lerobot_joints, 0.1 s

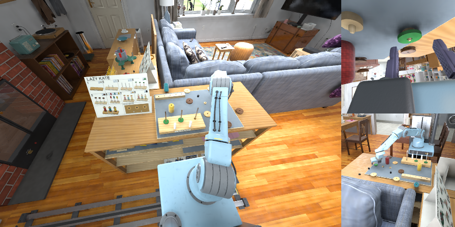R joints 22 71 -12 51 -44 88 -84, 599 -370 51, -42 -33 -85, 62 -79 0, 55. Torso joints 535. Base. Head -10 52. Camera 14 171 716, 61 -11 -79, -18 -98 0
{"j1.pos": 21.8, "j2.pos": 70.7, "j3.pos": -11.8, "j4.pos": 50.9, "j5.pos": -44.4, "j6.pos": 88.0, "j7.pos": -83.5, "grip.pos": 77, "t1.pos": 535.5, "forward.pos": 0.0, "left.pos": 0.0, "turn_left.pos": 0.0, "pan.pos": -10.1, "tilt.pos": 51.9}

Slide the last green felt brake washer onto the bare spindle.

{"j1.pos": 21.9, "j2.pos": 71.7, "j3.pos": -11.6, "j4.pos": 50.6, "j5.pos": -44.1, "j6.pos": 87.1, "j7.pos": -82.7, "grip.pos": 77, "t1.pos": 535.5, "forward.pos": 0.0, "left.pos": 0.0, "turn_left.pos": 0.0, "pan.pos": -10.1, "tilt.pos": 51.9}
